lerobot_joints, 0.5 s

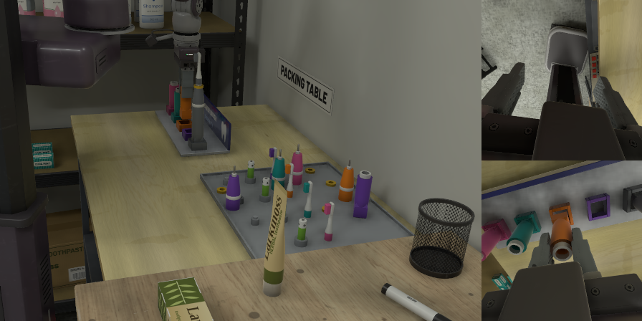R joints 19 36 36 90 0 17 53, 413 -309 116, 0 0 -100, -95 -30 0, 28. L joints -17 8 6 129 0 37 17, 335 104 326, 0 0 -100, 0 -100 0, 94. Torso joints 871. Base. Camera -1050 -503 549, 92 3 -39, 5 -100 5
{"right_j1.pos": 19.0, "right_j2.pos": 36.1, "right_j3.pos": 36.3, "right_j4.pos": 90.0, "right_j5.pos": 0.4, "right_j6.pos": 17.4, "right_j7.pos": 52.9, "right_grip.pos": 29, "left_j1.pos": -17.3, "left_j2.pos": 8.4, "left_j3.pos": 6.1, "left_j4.pos": 128.8, "left_j5.pos": 0.0, "left_j6.pos": 36.8, "left_j7.pos": 17.3, "left_grip.pos": 100, "t1.pos": 870.8, "forward.pos": 0.0, "left.pos": 0.0, "turn_left.pos": 0.0}

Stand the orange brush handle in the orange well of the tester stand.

{"right_j1.pos": 18.8, "right_j2.pos": 39.2, "right_j3.pos": 37.0, "right_j4.pos": 88.1, "right_j5.pos": 0.5, "right_j6.pos": 15.4, "right_j7.pos": 53.0, "right_grip.pos": 1, "left_j1.pos": -17.3, "left_j2.pos": 8.4, "left_j3.pos": 6.1, "left_j4.pos": 128.7, "left_j5.pos": 0.0, "left_j6.pos": 36.8, "left_j7.pos": 17.3, "left_grip.pos": 100, "t1.pos": 870.8, "forward.pos": 0.1, "left.pos": 0.1, "turn_left.pos": 0.0}
